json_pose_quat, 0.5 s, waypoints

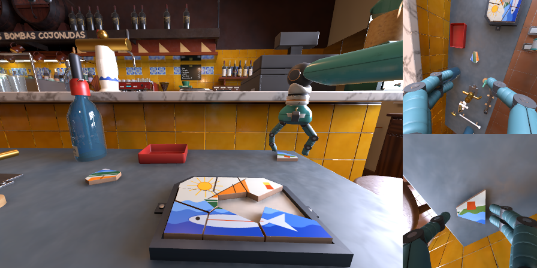R 640 -291 39, 1 1 -100, 47 88 1, 72, tips 0 -45 145, 12 43 147, -12 44 147. L 382 245 334, 44 2 -90, -90 -9 -44, 61, tips 0 40 146, 12 -38 146, -12 -38 147. Base. Camera 192 2 185, 98 2 -21, 2 -100 0
{"right": {"position": [0.640, -0.291, 0.039], "rotation": [0.006, 0.245, 0.970, 0.005], "gripper": 0.072, "thumb": [0.000, -0.045, 0.145], "index": [0.012, 0.043, 0.147], "middle": [-0.012, 0.044, 0.147]}, "left": {"position": [0.382, 0.245, 0.334], "rotation": [0.158, -0.721, 0.656, -0.158], "gripper": 0.061, "thumb": [0.000, 0.040, 0.146], "index": [0.012, -0.038, 0.146], "middle": [-0.012, -0.038, 0.147]}, "base": [0.000, 0.000, 0.000]}

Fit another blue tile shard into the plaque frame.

{"right": {"position": [0.641, -0.286, 0.029], "rotation": [0.009, 0.246, 0.969, 0.004], "index": [0.012, 0.044, 0.147]}, "left": {"position": [0.381, 0.245, 0.334], "gripper": 0.062, "thumb": [0.000, 0.039, 0.146], "index": [0.012, -0.039, 0.146]}}
